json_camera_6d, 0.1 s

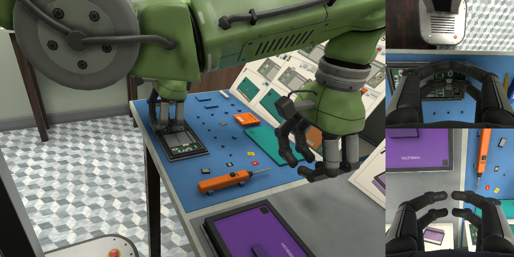R 184 66 419, -6 85 53, -38 -51 77, 6, tips 18 -11 131, 18 11 131, -18 11 130, -18 -11 131. L -78 -6 638, -24 84 49, -38 -55 74, 0, tips 19 8 130, 18 -6 130, -18 -13 131, -18 11 131. Base. Camera 350, 6 -85 -53
{"right": {"position": [0.184, 0.066, 0.419], "rotation": [-0.921, 0.153, -0.357, -0.384, -0.507, 0.772], "gripper": 0.006, "thumb": [0.018, -0.011, 0.131], "index": [0.018, 0.011, 0.131], "middle": [-0.018, 0.011, 0.130], "ring": [-0.018, -0.011, 0.131]}, "left": {"position": [-0.078, -0.006, 0.638], "rotation": [-0.892, 0.009, -0.451, -0.381, -0.550, 0.743], "gripper": 0.000, "thumb": [0.019, 0.008, 0.130], "index": [0.018, -0.006, 0.130], "middle": [-0.018, -0.013, 0.131], "ring": [-0.018, 0.011, 0.131]}, "base": [0.000, 0.000, 0.000]}

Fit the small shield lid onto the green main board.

{"right": {"position": [0.183, 0.066, 0.419], "rotation": [-0.921, 0.153, -0.357, -0.384, -0.507, 0.772], "gripper": 0.006, "thumb": [0.018, -0.011, 0.131], "index": [0.018, 0.011, 0.131], "middle": [-0.018, 0.011, 0.131], "ring": [-0.018, -0.011, 0.130]}, "left": {"position": [-0.078, -0.005, 0.638], "rotation": [-0.892, 0.009, -0.451, -0.382, -0.550, 0.743], "gripper": 0.000, "thumb": [0.019, 0.010, 0.130], "index": [0.018, -0.009, 0.130], "middle": [-0.018, -0.011, 0.130], "ring": [-0.018, 0.010, 0.130]}, "base": [0.000, 0.000, 0.000]}
